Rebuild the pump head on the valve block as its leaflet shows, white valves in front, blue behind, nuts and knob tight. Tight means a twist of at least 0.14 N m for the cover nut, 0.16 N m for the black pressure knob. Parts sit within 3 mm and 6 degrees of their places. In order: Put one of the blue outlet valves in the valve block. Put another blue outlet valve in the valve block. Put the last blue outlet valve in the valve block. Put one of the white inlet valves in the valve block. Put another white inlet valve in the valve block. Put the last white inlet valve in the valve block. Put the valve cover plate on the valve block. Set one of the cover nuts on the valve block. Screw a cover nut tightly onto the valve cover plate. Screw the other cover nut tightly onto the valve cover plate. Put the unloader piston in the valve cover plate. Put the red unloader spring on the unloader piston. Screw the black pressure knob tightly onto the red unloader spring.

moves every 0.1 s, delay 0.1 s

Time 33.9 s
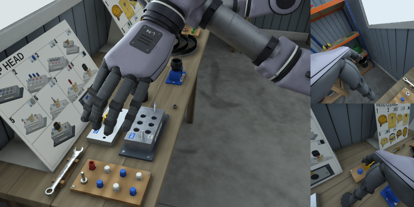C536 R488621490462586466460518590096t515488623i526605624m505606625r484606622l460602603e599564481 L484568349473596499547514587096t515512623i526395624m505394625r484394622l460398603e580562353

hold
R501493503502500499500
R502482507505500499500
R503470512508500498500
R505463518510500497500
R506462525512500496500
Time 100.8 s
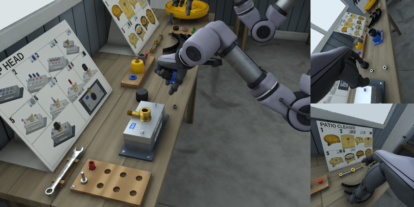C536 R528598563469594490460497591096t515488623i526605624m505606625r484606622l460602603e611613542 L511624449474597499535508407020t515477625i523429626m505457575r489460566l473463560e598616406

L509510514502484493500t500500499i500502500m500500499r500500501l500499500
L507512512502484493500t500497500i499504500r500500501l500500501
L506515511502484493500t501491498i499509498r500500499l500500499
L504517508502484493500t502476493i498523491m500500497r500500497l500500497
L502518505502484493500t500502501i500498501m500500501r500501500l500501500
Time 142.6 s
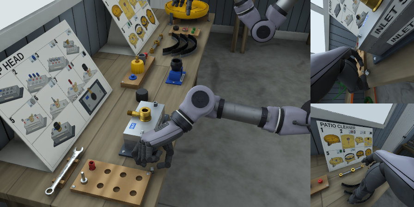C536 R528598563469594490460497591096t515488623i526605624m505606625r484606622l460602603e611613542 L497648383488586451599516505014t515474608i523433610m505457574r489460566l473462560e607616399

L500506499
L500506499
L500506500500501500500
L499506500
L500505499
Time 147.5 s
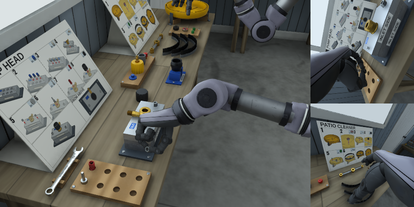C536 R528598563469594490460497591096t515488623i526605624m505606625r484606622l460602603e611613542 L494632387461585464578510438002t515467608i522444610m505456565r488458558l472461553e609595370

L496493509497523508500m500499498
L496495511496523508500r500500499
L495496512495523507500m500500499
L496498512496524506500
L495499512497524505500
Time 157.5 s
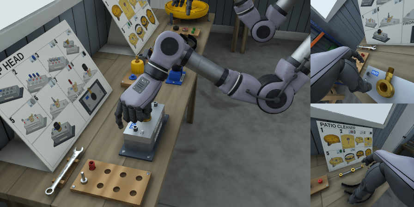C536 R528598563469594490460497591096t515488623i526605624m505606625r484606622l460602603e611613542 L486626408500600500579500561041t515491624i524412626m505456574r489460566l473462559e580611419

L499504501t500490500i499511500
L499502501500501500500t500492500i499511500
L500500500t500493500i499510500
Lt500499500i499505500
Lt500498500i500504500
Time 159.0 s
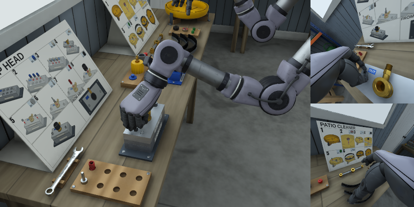C536 R528598563469594490460497591096t515488623i526605624m505606625r484606622l460602603e611613542 L486631408500600500580500560004t515469624i521443626m505456574r489460566l473462559e582612419

Lt501496499i500506498
L500498500t501489496i499512494m500500497r500499498l500500498
L501494500500499500500t502483494i499517491r500500497
L503490498500497501500i499515492m500500497r500500497l500500497
L507491495500495501500t504483495i499516493m500500497r500500497
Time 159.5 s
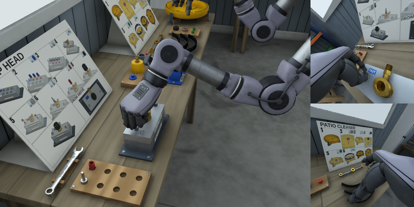C536 R528598563469594490460497591096t515488623i526605624m505606625r484606622l460602603e611613542 L486630408500600500579500561001t514468624i521446625m505456572r489460564l473462558e582612419

L511495492500494500500m500500497r500500497l500500498
L512499492500494499500m500500497r500500497l500500498
L510500494500496499500
L505500497500498500500m500500497r500499497l500499498
hold
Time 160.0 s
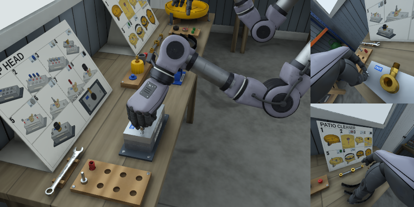C536 R528598563469594490460497591096t515488623i526605624m505606625r484606622l460602603e611613542 L491628405500600500573500568001t513467624i521446625m505456567r489460559l473462554e584613416

L500500499t505484495m500500497r500499498l500499498
hold
L500501500m500499498r500499499l500499498
L499503501498500500500
L498505501
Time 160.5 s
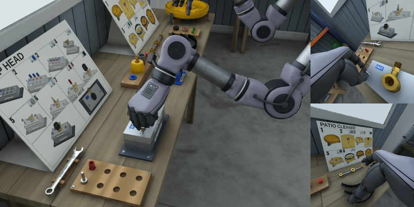C536 R528598563469594490460497591096t515488623i526605624m505606625r484606622l460602603e611613542 L491628405500600500573501568001t513467624i521446625m505456563r488458557l472461552e585613416

L498505501
L499504500
L500503500
L500503500499509500500
L499501500499529500500
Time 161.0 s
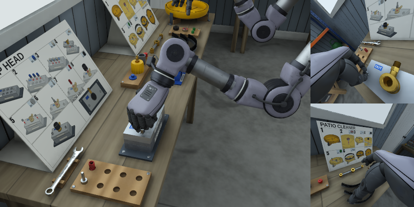C536 R528598563469594490460497591096t515488623i526605624m505606625r484606622l460602603e611613542 L491630405500600498573502568001t513467624i521446625m505455563r488458556l472460551e585613417

L499501500500545500500
L500501500501550500500t506483495r500499499l500499500
L500500500501551500500
L500500500501552500500
L500501501501551500500
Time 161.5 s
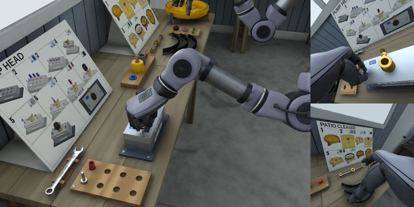C536 R528598563469594490460497591096t515488623i526605624m505606625r484606622l460602603e611613542 L490630405499600498600501502002t515467624i521446625m505455563r488457556l472460551e592608395

L500501500501551500500
L500500500501542500500
L501500500501523500500
hold
hold
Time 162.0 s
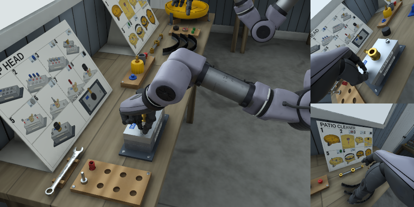C536 R528598563469594490460497591096t515488623i526605624m505606625r484606622l460602603e611613542 L490630406497600499575501434002t516467624i521445626m505455563r488457555l472459551e587597383

hold
L500501499t501491497i499510496
L500502500t500499500i500501500
L497503503t500501500i500499500
L493503506
L487502504t501500500i500499500
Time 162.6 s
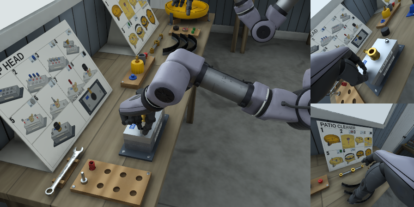C536 R528598563469594490460497591096t515488623i526605624m505606625r484606622l460602603e611613542 L489631406498600499574501433007t515471625i521444626m505455563r488457555l472459551e586598385

L484500499t501498499i500498500
L495499487t501498499i501495500
L511499479i501493500m500501505r500502504l500502503
L519500486t500501500m500502507r500503506l501503505
L516500502t499500500i500497500m500502507r500502508l501502506
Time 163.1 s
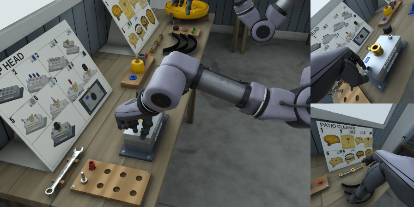C536 R528598563469594490460497591096t515488623i526605624m505606625r484606622l460602603e611613542 L489631401498600499574501433010t516472624i522438626m505456566r488458558l472461553e585596383

L515500510t499498500m500500506l500501505
L518501512i500502499m500499504r500500504
L507503517i500507498m500499503l500500502
L490501522i499508498r500500502
L481499514i500502500
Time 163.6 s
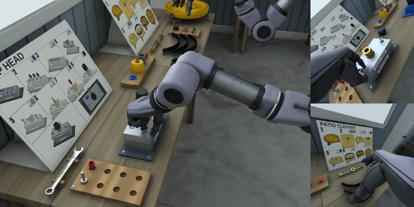C536 R529598563469594490460497591096t515488623i526605624m505606625r484606622l460602603e611613542 L494632407498600500575501433009t515470624i522437625m505457574r489460565l473462559e592596379

L483499499
L484500490i500499501
L482499489t495497499i500499500
L493498483t494493499
L510499478t497491498
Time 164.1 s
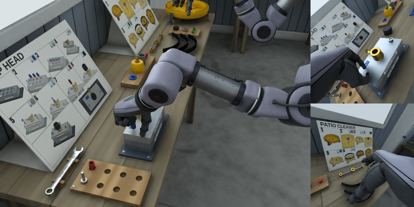C536 R528598563469594490460497591096t515488623i526605624m505606625r484606622l460602603e611613542 L486631406498600500574502433012t515474625i522437626m505456574r489460566l473462559e583598388

L519501486t500498500
L517501501
L515500510
L518501512t501501500
L507502517i500507499
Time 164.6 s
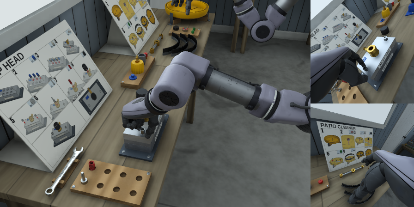C536 R528598563469594490460497591096t515488623i526605624m505606625r484606622l460602603e611613542 L494631404497600500575502433011t514470624i522432626m505456574r489460566l473462559e592595378

L489501521i499508499
L481499513i500502500
L483499498i500499500
L484500490
L482499489t495496499
